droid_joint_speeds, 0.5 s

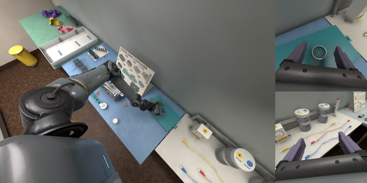R joints -54 8 -19 137 49 -7 165, 276 -326 280, 81 -48 -35, -43 -88 21, 94. L joints 52 38 -118 82 23 -19 -105, 512 139 75, 67 -44 -60, -55 -84 0, 78. Torso joints 674. Base. Head 57 64. Camera 194 52 927, 24 37 -90, 84 -55 0

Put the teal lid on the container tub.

[0.00, 0.00, 0.00, 0.00, 0.00, 0.00, 0.00, 0.00, -0.07, -0.06, 0.00, -0.13, 0.08, 0.06, 0.00, 0.17, 0.000, 0.000, 0.000, 0.000, 0.00, 0.00]
